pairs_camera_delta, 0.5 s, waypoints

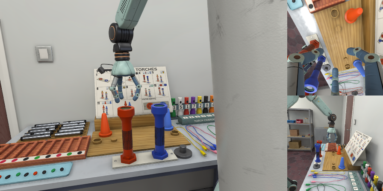R -78 9 706, 3 98 19, 58 -17 80, 66, tips 0 -41 146, 36 20 147, -35 21 146. Base. Camera 351, -3 -98 -19

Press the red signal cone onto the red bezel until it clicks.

position x=-103 y=+44 z=+96 rotation rx=-1.0 ry=-35.3 rz=-6.4 thumb thumb_x=+0 thumb_y=+0 thumb_z=+0 index index_x=+0 index_y=+0 index_z=+0 middle middle_x=+1 middle_y=+0 middle_z=+0 | base forward=+0 left=+0 turn_left=+0.0
